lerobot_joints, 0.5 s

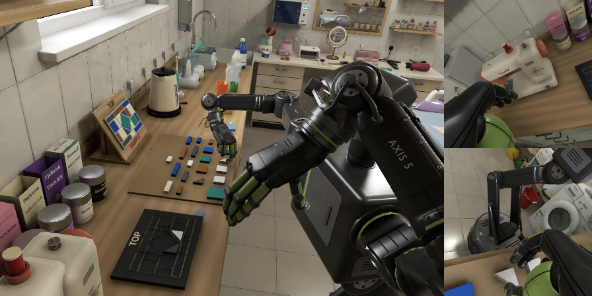R joints 92 104 -97 87 117 -110 -130, 196 -551 39, 0 0 -100, -45 89 0, 28, tips 15 26 124, 24 68 126, 7 69 125, -10 40 66, -22 39 59. L joints 143 51 -80 116 110 -105 69, 313 183 384, 0 0 -100, -100 0 0, 96, tips 15 12 123, 21 -106 124, 4 -106 125, -13 -107 122, -28 -104 102. Torso joints 389. Base. Camera 490 589 725, -21 -85 -48, -98 19 7
{"right_j1.pos": 92.0, "right_j2.pos": 103.7, "right_j3.pos": -97.2, "right_j4.pos": 86.6, "right_j5.pos": 117.4, "right_j6.pos": -110.1, "right_j7.pos": -130.2, "right_grip.pos": 29, "right_thumb_x.pos": 15.3, "right_thumb_y.pos": 25.5, "right_thumb_z.pos": 124.3, "right_index_x.pos": 24.3, "right_index_y.pos": 67.7, "right_index_z.pos": 125.5, "right_middle_x.pos": 6.8, "right_middle_y.pos": 68.8, "right_middle_z.pos": 125.2, "right_ring_x.pos": -9.8, "right_ring_y.pos": 40.4, "right_ring_z.pos": 65.6, "right_little_x.pos": -21.7, "right_little_y.pos": 38.6, "right_little_z.pos": 59.1, "left_j1.pos": 143.4, "left_j2.pos": 51.2, "left_j3.pos": -80.0, "left_j4.pos": 116.3, "left_j5.pos": 110.0, "left_j6.pos": -105.4, "left_j7.pos": 68.8, "left_grip.pos": 100, "left_thumb_x.pos": 15.1, "left_thumb_y.pos": 12.0, "left_thumb_z.pos": 123.1, "left_index_x.pos": 21.1, "left_index_y.pos": -105.7, "left_index_z.pos": 124.2, "left_middle_x.pos": 4.0, "left_middle_y.pos": -106.2, "left_middle_z.pos": 125.3, "left_ring_x.pos": -12.5, "left_ring_y.pos": -106.9, "left_ring_z.pos": 121.5, "left_little_x.pos": -28.1, "left_little_y.pos": -104.4, "left_little_z.pos": 102.2, "t1.pos": 388.5, "forward.pos": 0.0, "left.pos": 0.0, "turn_left.pos": 0.0}

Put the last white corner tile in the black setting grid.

{"right_j1.pos": 90.9, "right_j2.pos": 103.5, "right_j3.pos": -98.9, "right_j4.pos": 86.3, "right_j5.pos": 117.4, "right_j6.pos": -107.5, "right_j7.pos": -131.4, "right_grip.pos": 27, "right_thumb_x.pos": 15.3, "right_thumb_y.pos": 27.9, "right_thumb_z.pos": 124.3, "right_index_x.pos": 23.8, "right_index_y.pos": 64.7, "right_index_z.pos": 125.5, "right_middle_x.pos": 6.8, "right_middle_y.pos": 66.3, "right_middle_z.pos": 125.2, "right_ring_x.pos": -9.8, "right_ring_y.pos": 40.3, "right_ring_z.pos": 65.7, "right_little_x.pos": -21.3, "right_little_y.pos": 38.9, "right_little_z.pos": 58.4, "left_j1.pos": 143.4, "left_j2.pos": 51.2, "left_j3.pos": -80.0, "left_j4.pos": 116.3, "left_j5.pos": 110.0, "left_j6.pos": -105.4, "left_j7.pos": 68.8, "left_grip.pos": 100, "left_thumb_x.pos": 15.1, "left_thumb_y.pos": 12.0, "left_thumb_z.pos": 123.1, "left_index_x.pos": 21.1, "left_index_y.pos": -105.6, "left_index_z.pos": 124.2, "left_middle_x.pos": 4.0, "left_middle_y.pos": -106.2, "left_middle_z.pos": 125.3, "left_ring_x.pos": -12.5, "left_ring_y.pos": -106.9, "left_ring_z.pos": 121.5, "left_little_x.pos": -28.1, "left_little_y.pos": -104.4, "left_little_z.pos": 102.2, "t1.pos": 388.5, "forward.pos": 0.0, "left.pos": 0.2, "turn_left.pos": 0.0}
